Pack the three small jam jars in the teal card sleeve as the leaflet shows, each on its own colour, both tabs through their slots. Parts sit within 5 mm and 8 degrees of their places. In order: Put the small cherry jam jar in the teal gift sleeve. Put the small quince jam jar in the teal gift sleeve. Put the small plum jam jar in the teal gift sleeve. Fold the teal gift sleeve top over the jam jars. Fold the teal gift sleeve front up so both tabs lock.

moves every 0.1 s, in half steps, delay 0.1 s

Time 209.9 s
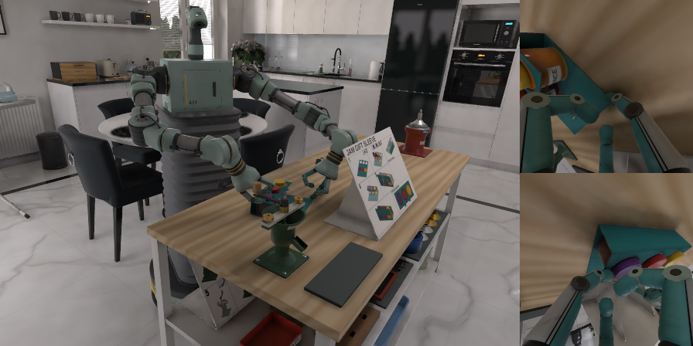C521 R505626520553581526549445568011t500503644i516510608m483510608e408570531 L554638558454588488563542565013t500505650i516490608m484490609e564579633

Rt500478510 Lt500493496
Lt500492496
R499518504 Lt500491495
Rt500477510 Lt500490495
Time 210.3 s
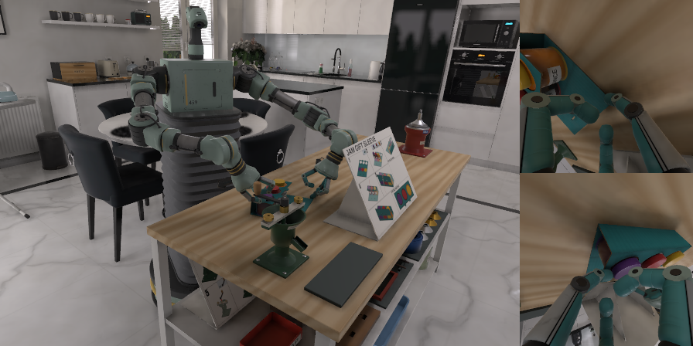C521 R505626520553581526549445568011t500502645i516510608m483510608e408570531 L554638558454588488563542565012t500504649i516490608m484490609e564579633

Lt500489494
L493492495
Rt500477509 L493488495t500489494
Lt500489494
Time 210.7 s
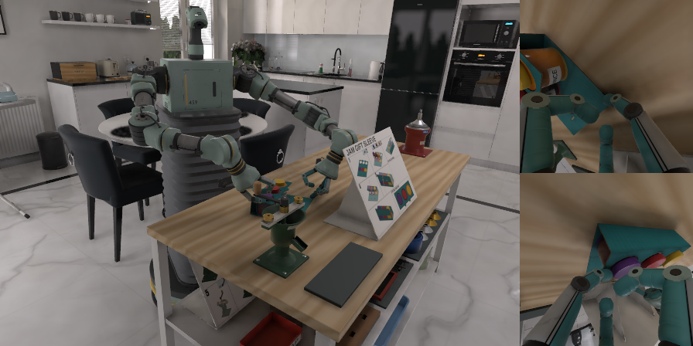C521 R505626520553581527549445568011t500501646i516510608m483510608e409570531 L554638558454588488563542565011t500503648i516490608m484490609e564579634

Rt500477509 Lt500489493
Rt500476510 Lt500489493
Lt500488493
hold
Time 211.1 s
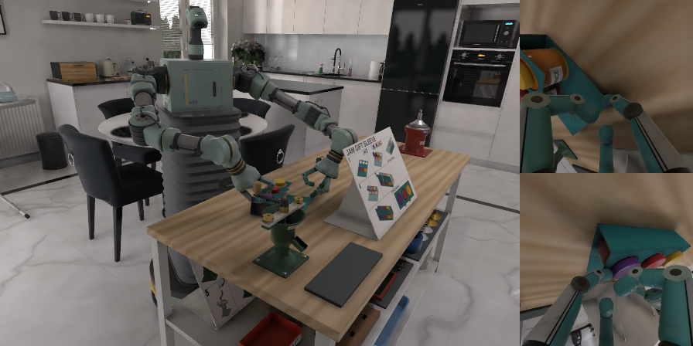C521 R505626520553581527549445568011t500501646i516510608m483510608e409570531 L554638559455588488564542565010t500501647i516490608m484490609e564579634

L491494493
Rt500476509 L491490493t500488493
L489488493
hold
Rt500475509 L491492493
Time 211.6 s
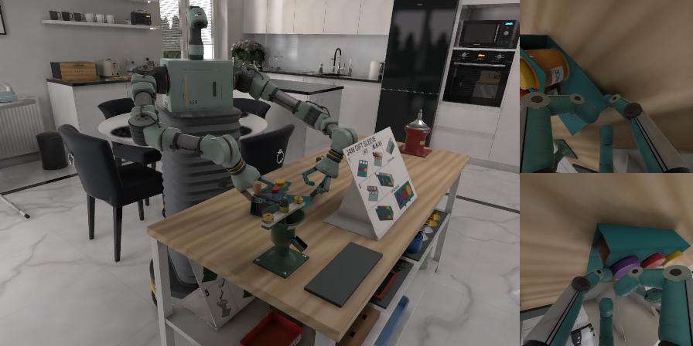C521 R505626520553581527549445568010t500501646i516510608m483510608e409570531 L554637559455588488564542565010t500501647i516490608m484490609e564578634

Lt500488492
Lt500487492
hold
hold
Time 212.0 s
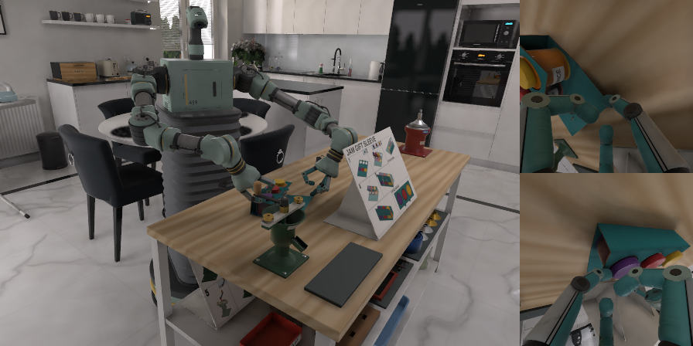C521 R505626520553581527549445568010t500501646i516510608m483510608e409570531 L554637559455588488564542565010t500501647i516490608m484490609e564578634

L489490493
L489488493
Rt500475509 L489488493
hold
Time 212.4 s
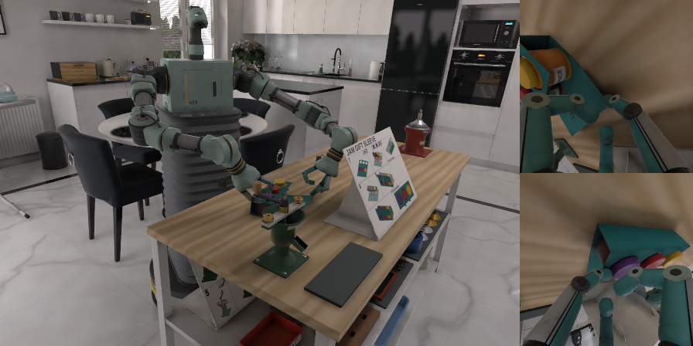C521 R505626520553581527549445568010t500501646i516510608m483510608e409570531 L554636559455588488564542565010t500500647i516490608m484490609e565578634

hold
L489494493
hold
hold
L489490493
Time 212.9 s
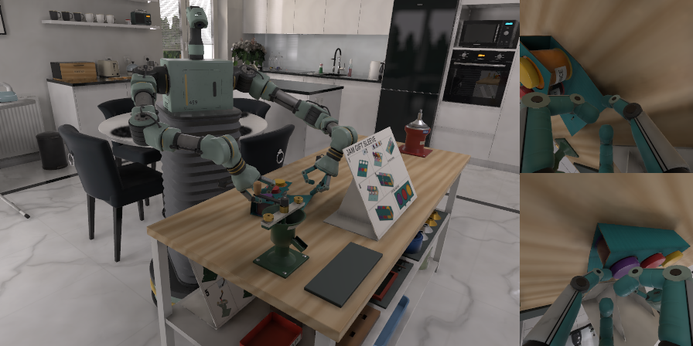C521 R505626520553581527549445568010t500501646i516510608m483510608e409570531 L554635559455588488564542565010t500500647i516490608m484490609e565578634

Rt500475510 L487488494
hold
L489492493
hold
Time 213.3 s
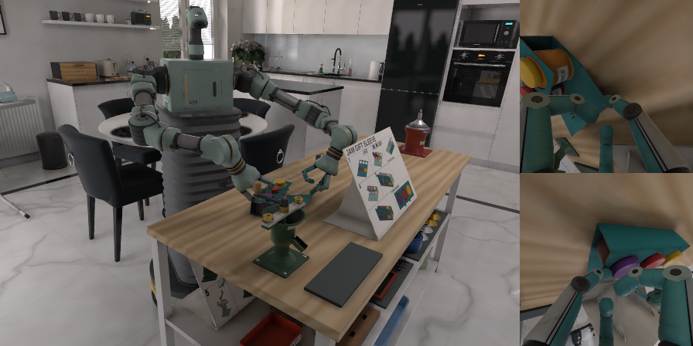C521 R505626520553581527549445568010t500501646i516510608m483510608e408570531 L554635559455588488564542565009t500500647i516490608m484490609e565578635

hold
Rt500474509 L487490494
L487488494
L487488494
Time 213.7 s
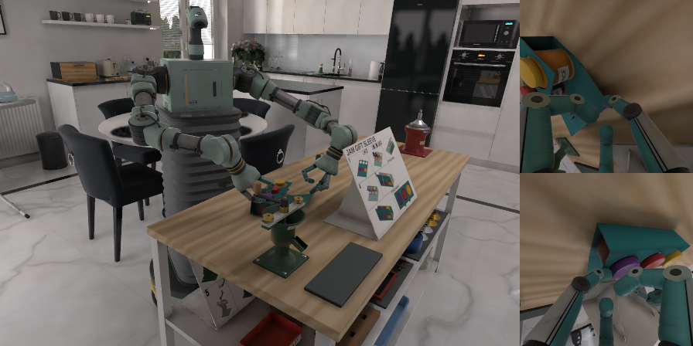C521 R505626520553581527549445568010t500501646i516510608m483510608e408570531 L554634559455588488564542565010t500500647i516490608m484490609e565577635

hold
hold
hold
L489492493
L487490494
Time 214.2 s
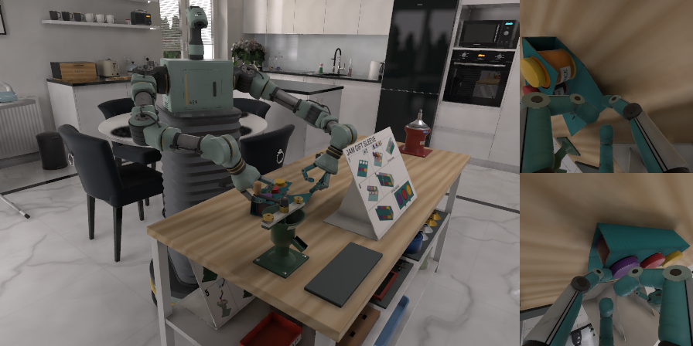C521 R505626520553581527549445568010t500500646i516510608m483510608e408570531 L554633559455588488564542565010t500500647i516490608m484490609e565577635

L487488494
L487488494
hold
hold
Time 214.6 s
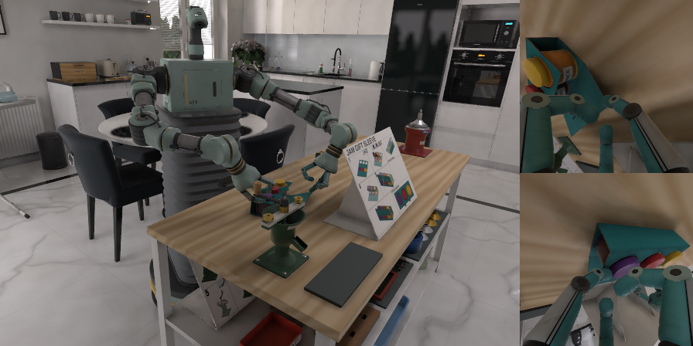C521 R505626520553581527549445568010t500500646i516510608m483510608e408570531 L553632559455588488564542565010t500500647i516490608m484490609e566577635

Rt500475509
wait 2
L487492494
L485490494
L485486494
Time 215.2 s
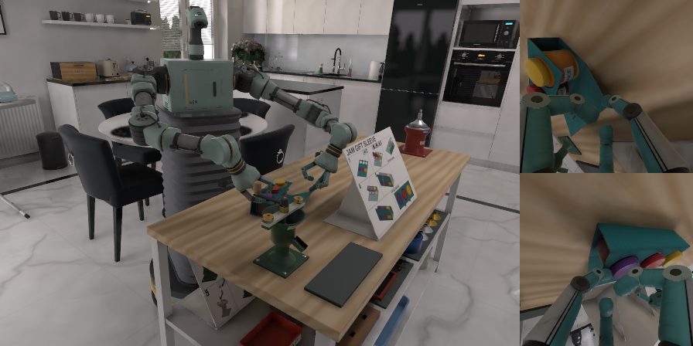C521 R505626520553581527549445568010t500501646i516510608m483510608e408570531 L553632559455588488563542565010t500500647i516490608m484490609e566576635

L485488494
L487490494
hold
hold
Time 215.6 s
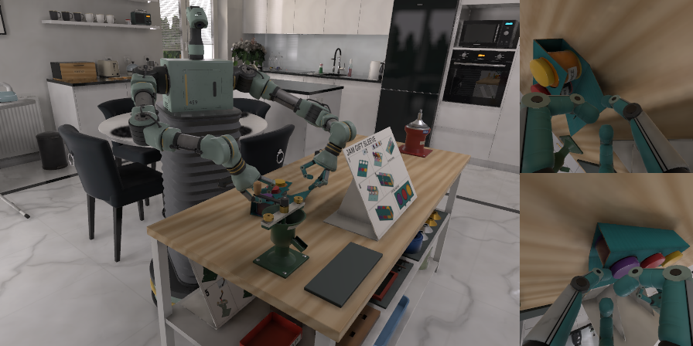C521 R505626520553581526549445568010t500500646i516510608m483510608e408570531 L552630559455588488564542565010t500500647i516490608m484490609e566576636

hold
L485490496
L480482499
L474474501
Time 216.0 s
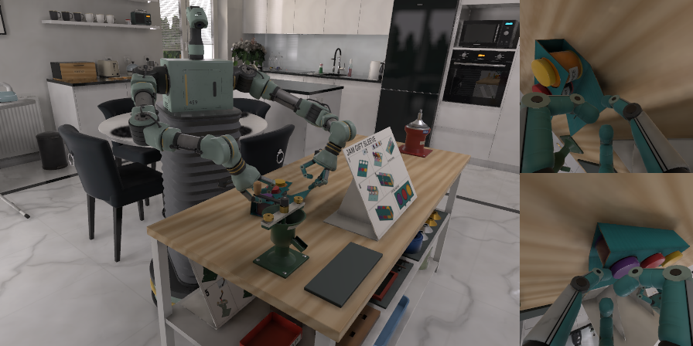C521 R505626520553581526549445568010t500500646i516510608m483510608e408570531 L552629560455588487564542565010t500500647i516490608m484490609e566576636

L470470504
L469470508
L474474515t500490493
L493492525
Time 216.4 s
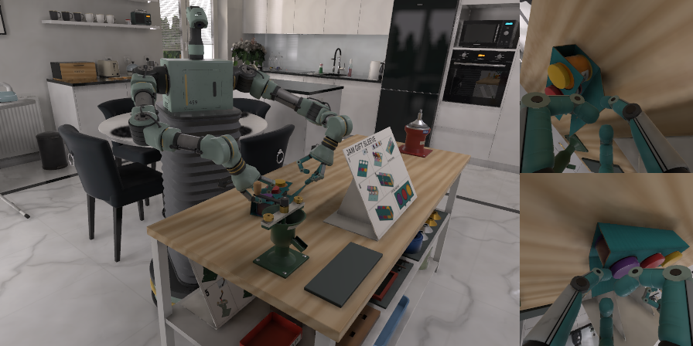C521 R505626520553581526549445568010t500500646i516510608m483510608e408570531 L548625561455588487564542565011t500498645i516490608m484490609e567575638

L513512527t500492495
L530542514t500500501
L536564496500502500500t500508506
L532566482t500509506
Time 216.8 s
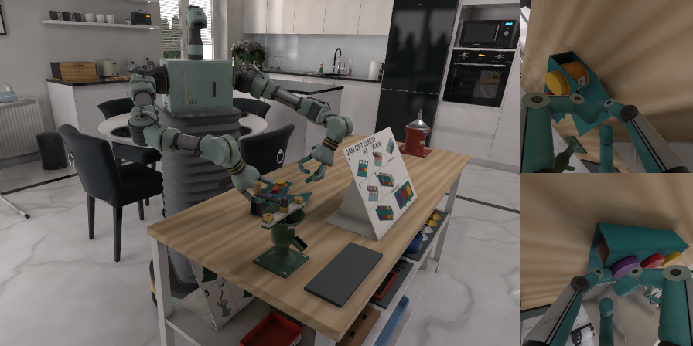C521 R505626520553581526549445568010t500500646i516510608m483510608e409570531 L552631564454588487564543564014t500493643i516490608m484490609e567576641

L524552483t500507504
L515528488
hold
L500500500
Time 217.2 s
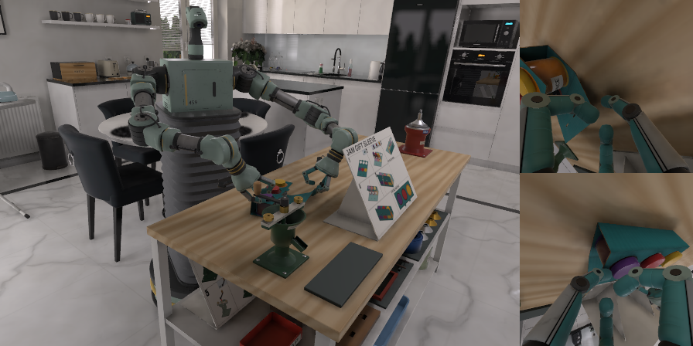C521 R505626520553581527549445568010t500501646i516510608m483510608e409570531 L555638562454588488564543564010t500499647i516490608m484490609e565578637

L498498500500500500500
hold
hold
L494496485
L488492469
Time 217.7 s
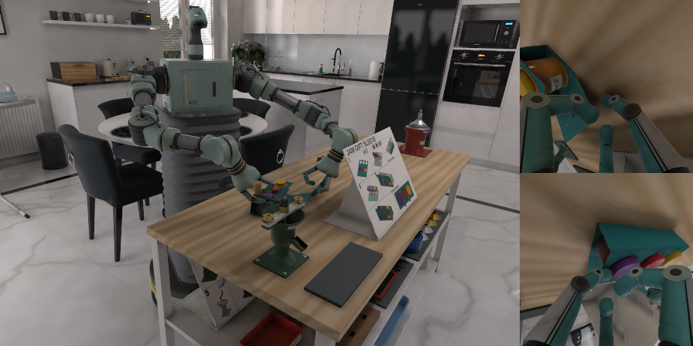C521 R505626520553581526549445568010t500500646i516510608m483510608e409570531 L555638562454588488564543564010t500500647i516490608m484490609e565578637

L477480463
L467468464
L455452465
L443444463
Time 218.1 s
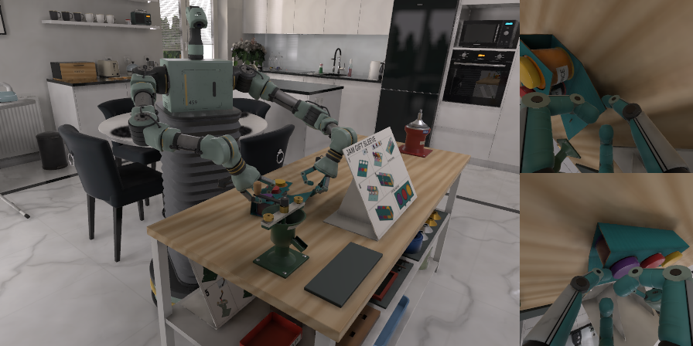C521 R505626520553581527549445568010t500501646i516510608m483510608e409570531 L552635556454588488564543564009t500500647i516490608m484490609e564578632

L436448454
L433458446
L432468442
L435474448t500498498
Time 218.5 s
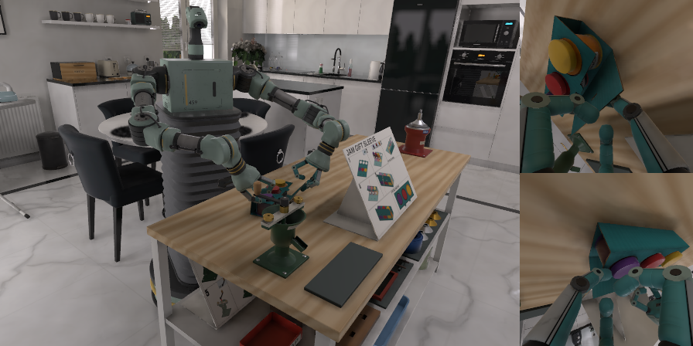C521 R505626520553581526549445568010t500500646i516510608m483510608e409570531 L540626547454588488564543564011t500502648i516490608m484490609e561576623

L447482464
L458486485t500497498
L470490502
L475492507
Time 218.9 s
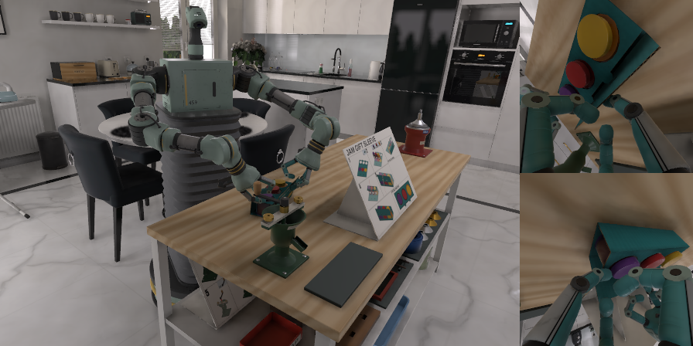C521 R505626520553580527549445568010t500501646i516510608m483510608e409570531 L532623541454588488564542564010t500501647i516490608m484490609e559576619

L479494509t500497499
L481494508
L485496508
L491498505500502502500
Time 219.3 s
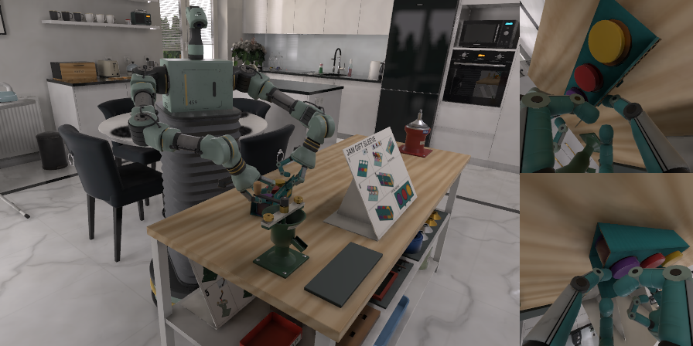C521 R505626520553581527549445568010t500501646i516510608m483510608e409570531 L528622542455588487564542564010t500501647i516490608m484490609e559577620

L504502500
L518504496t500496498
L528506495
L532506494t500501500
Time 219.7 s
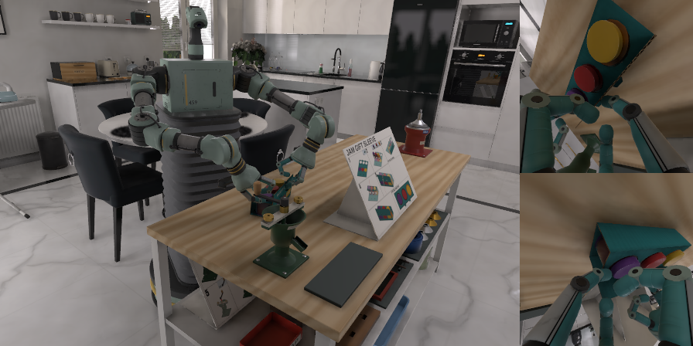C521 R505626520553581527549445568010t500501646i516510608m483510608e409570531 L529622543454588488564543563010t500498646i516490608m484490609e559576620

L522504497t500502501
hold
R497522504
L500498500
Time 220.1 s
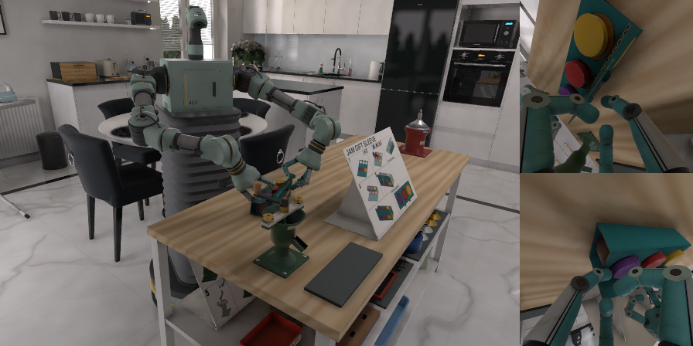C521 R505626520553580527549445568010t500501646i516510608m483510608e409570531 L533623542454588488564543563010t500500647i516490608m484490609e559575619

hold
R497518504 L500496500
R494500501 L500478502
R490476499 L501458508e506488503
R474446503496502502500 L497436523496498499500
R455424510492502501500t500481506 L491426541492498497500
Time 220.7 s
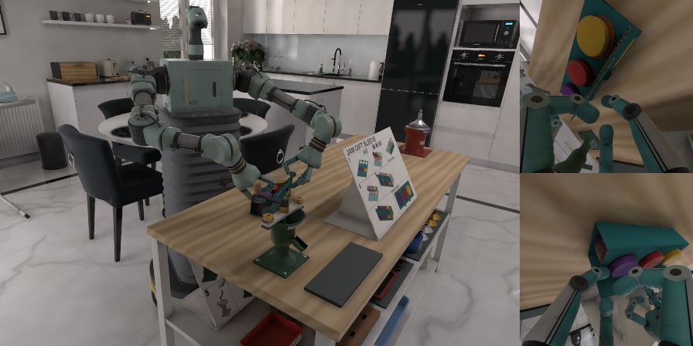C521 R505623520552581527550445567017t500489651i516510608m483510608e407567529 L534619542453588487564543563010t500500647i516490608m484490609e561574621

R431414525486504500500t500498501 L484424566487496496500
R414412537482504498500t500514495 L479430587483496496500
R409420544482504498500t500518494e399448482 L476436598479496497500
R414428541484504498500t500516494 L474440600479496497500
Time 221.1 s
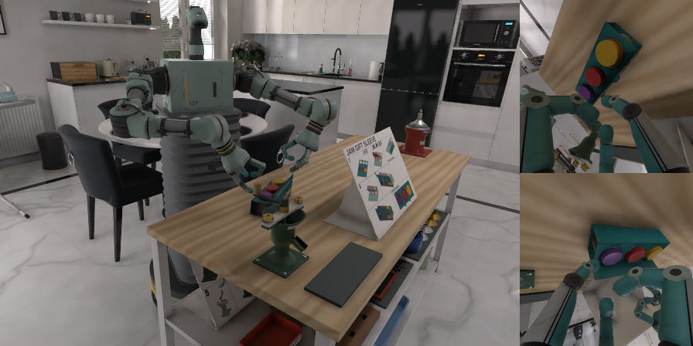C521 R494611523553583519552451570022t500482654i516510608m483510608e393561525 L532607552456588480564546562010t500500647i516490608m484490609e566572632

R431444531488504500500t500511496 L475442594480496499500
R450460522492502501500 L478448585484496498500
R473478511496500500500 L482458569486498500500
R489490505498500500500t500501499 L486470550490498499500
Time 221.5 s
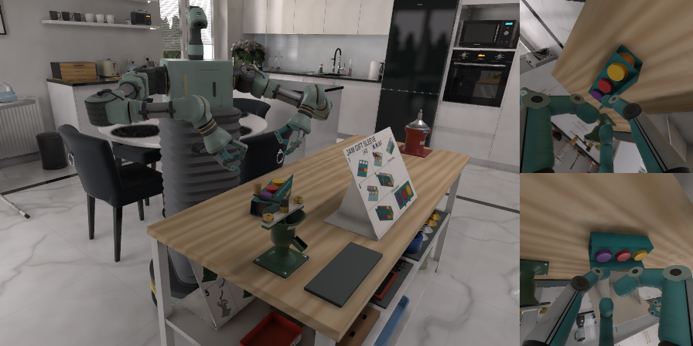C521 R481599530554584510553457573010t500499647i516510608m483510608e378552524 L527596571459585466563553557010t500500647i516490608m484490609e572570655

L491484527
hold
hold
hold
